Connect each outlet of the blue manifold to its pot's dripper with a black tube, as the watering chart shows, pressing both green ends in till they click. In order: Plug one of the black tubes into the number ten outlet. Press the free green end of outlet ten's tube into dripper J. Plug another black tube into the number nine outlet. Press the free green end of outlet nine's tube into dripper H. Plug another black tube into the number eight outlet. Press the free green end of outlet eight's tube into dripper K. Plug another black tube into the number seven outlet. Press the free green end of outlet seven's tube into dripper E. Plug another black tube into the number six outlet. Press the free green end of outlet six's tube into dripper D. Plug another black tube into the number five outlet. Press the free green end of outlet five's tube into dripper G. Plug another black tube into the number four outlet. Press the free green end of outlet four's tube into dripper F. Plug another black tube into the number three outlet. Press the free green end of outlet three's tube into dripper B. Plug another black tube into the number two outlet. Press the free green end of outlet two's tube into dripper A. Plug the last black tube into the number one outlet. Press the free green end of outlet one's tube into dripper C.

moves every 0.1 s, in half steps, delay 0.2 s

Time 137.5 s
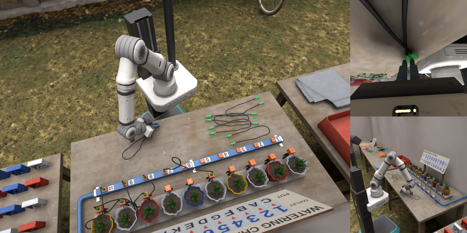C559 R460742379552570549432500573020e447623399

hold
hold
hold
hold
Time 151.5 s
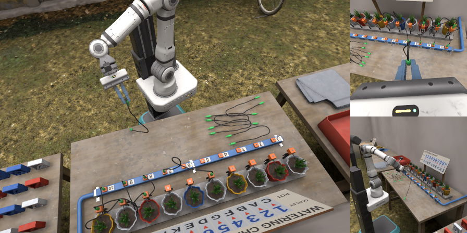C559 R438671364537570438414500448011e480606464

R574590452
R584580445
R589570440
R590562435
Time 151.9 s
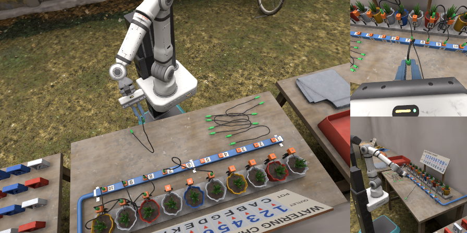C559 R454692354537570439414500449011e473605461

R593556431
R594546424
R593536418
R588520409
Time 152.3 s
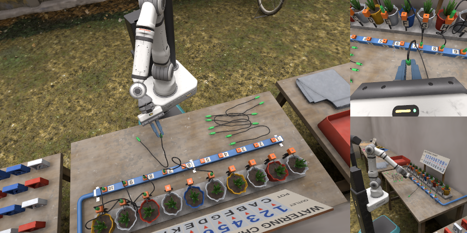C559 R475705339537570439414500449011e467605446

R584512405
R570536418
R551566437
R526568464
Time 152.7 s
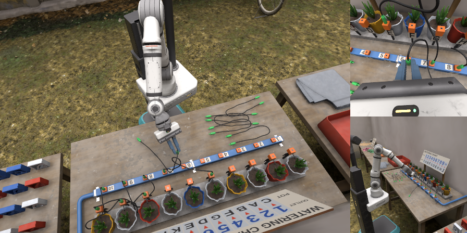C559 R493712321537570439414500449011e469608426

R507554487
R499528498
hold
hold
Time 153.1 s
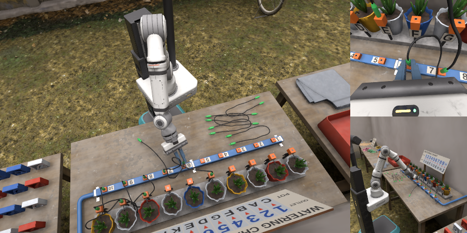C559 R496724316537570439414500448011e470612414

hold
hold
hold
hold
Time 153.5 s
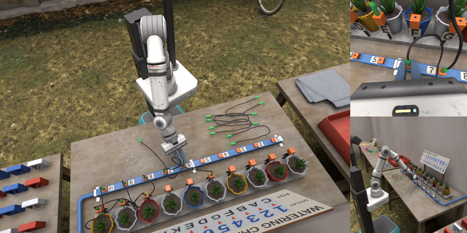C559 R496724316537570439414500449011e470612414

hold
hold
hold
hold
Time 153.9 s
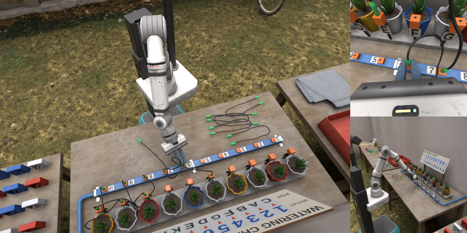C559 R496724316537570439414500448011e470612414

hold
hold
R502510499497500499500
R501518497496500497500
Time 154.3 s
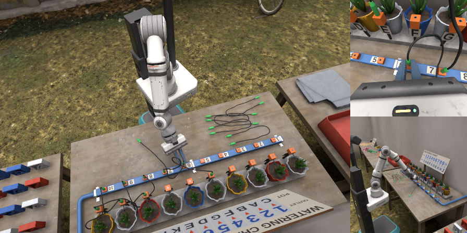C559 R496724316537570439414500448011e470612414

R501518497
R499514498
R500514500
R500518500501500502500
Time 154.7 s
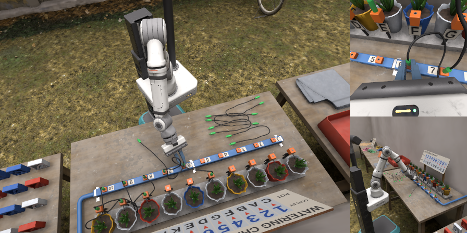C559 R496728316538568437414500448011e470614410

R500526500504500503500
R500528500506500503500
R502526499509500504500
hold
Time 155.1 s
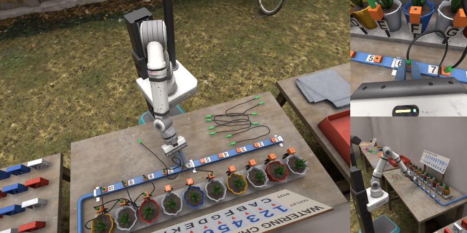C559 R496730316538569438414500448011e470615408

R502516499
R500516500500500500500
R500508500497500499500
R500502500
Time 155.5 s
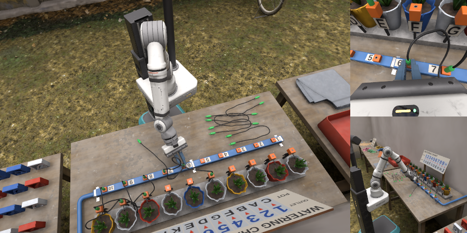C559 R496730316538568437414500448011e470615408

R500500500
R500500500500502500500
hold
R500500500500500500500
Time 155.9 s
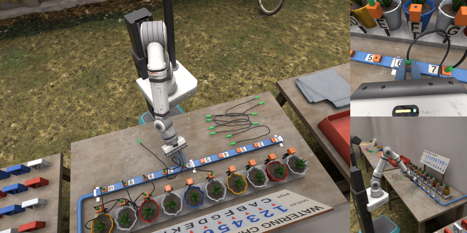C559 R496730316537568437414500449011e470615408

hold
hold
hold
hold
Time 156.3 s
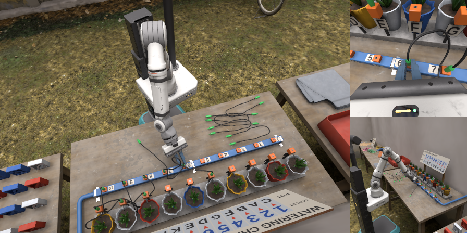C559 R496730316537568437414500449011e470615408

hold
hold
R500500500500500500513
hold
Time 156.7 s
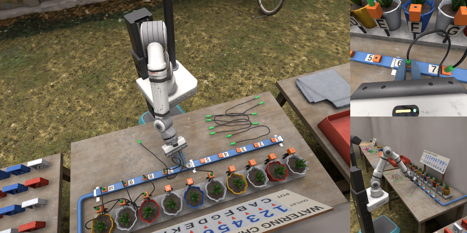C559 R496730316538568437414500449011e470615408

hold
hold
R495496507
R483490524503500501500
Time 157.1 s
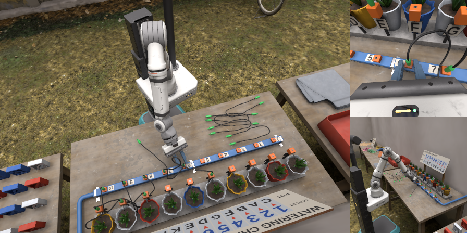C559 R496730316538568437414500449024e470615408

R473484539508500503500
R469484541515502508500
R469488536519502510500
R472492528519502510500
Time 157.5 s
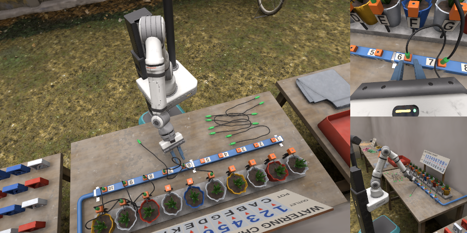C559 R490727324534574442414501449024e469612416

R475494522519502510500
R476496519519502510500
R477496521519502510500
R474496523520504512500
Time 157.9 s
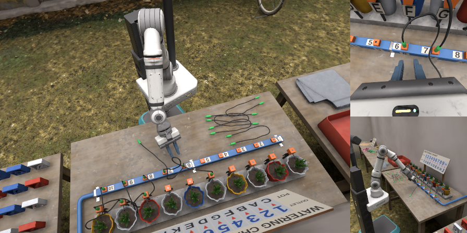C559 R485726328527584453413501451024e468610421

R465496525525504514500
R455498530533504516500
R441500538541504522500
R428500544549506524500
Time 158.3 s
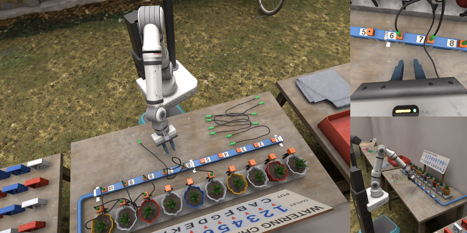C559 R478725333518593467412501453024e468609423

R420502546555508528500
R417504543558508529500
R416508542559506528500
R414512538560506525500
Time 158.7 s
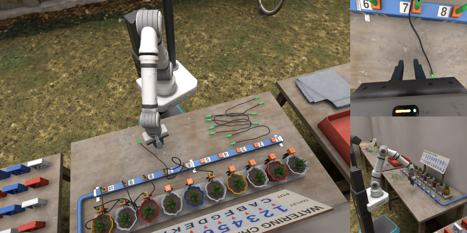C559 R461725343498600504409500458024e466611416

R416518534559506523500
R418524533559506523500
R428528531557506522500
R446534521545506517500
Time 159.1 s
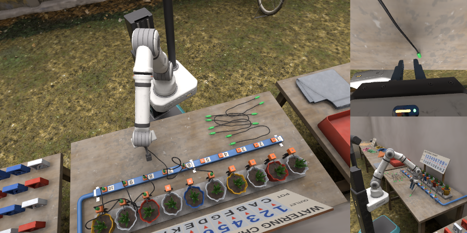C559 R440729351480584551407500463024e461621397

R468532512531504511500
R488516506516502505500
R498504501505500502500
R501500502
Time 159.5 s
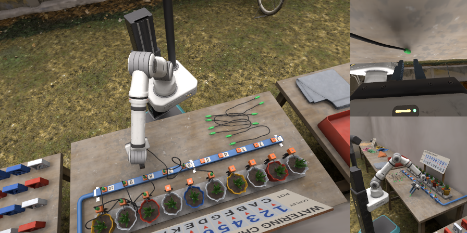C559 R434734353476571566406500466024e458632385

hold
R500498500497496499500
R500496500491486496500
R501496502483476493500
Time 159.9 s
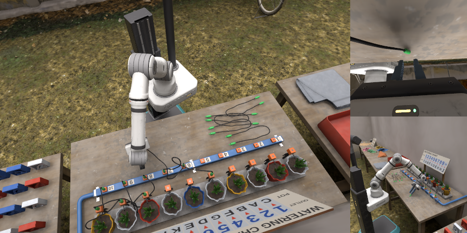C559 R434734353475572565407500463024e458631385

R504496503476466488500
R504498503475464486500
R501502502479468486500
R500504500486478489500
